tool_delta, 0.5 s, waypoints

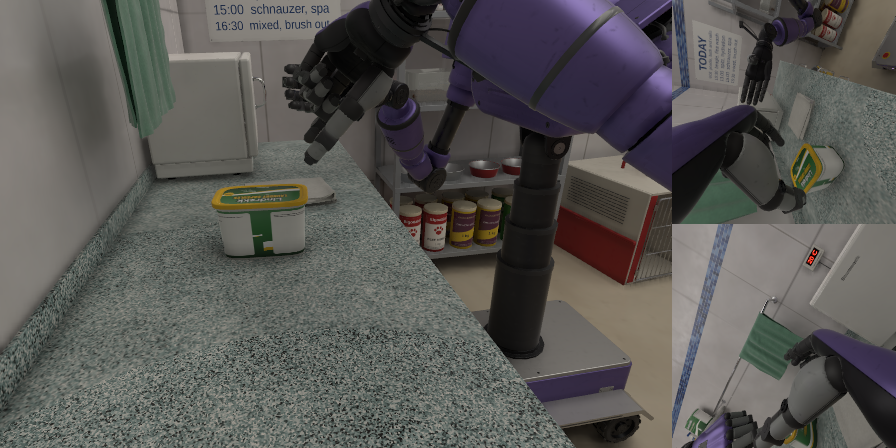R -17 106 1140, -12 -16 -98, -99 -5 13, 168, tips 26 -18 216, 37 182 218, 7 183 219, -22 184 213, -49 181 180. L -42 182 775, -62 78 -4, 8 1 -100, 75, tips 26 -13 218, 27 -151 220, 11 -76 130, -17 -70 116, -37 -68 104. Camera 408, -1 41 91, 100 2 0

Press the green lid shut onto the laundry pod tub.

R499500501500500500500 L502502501500503500501t500500500i500500500m500500499r500500500l500500499
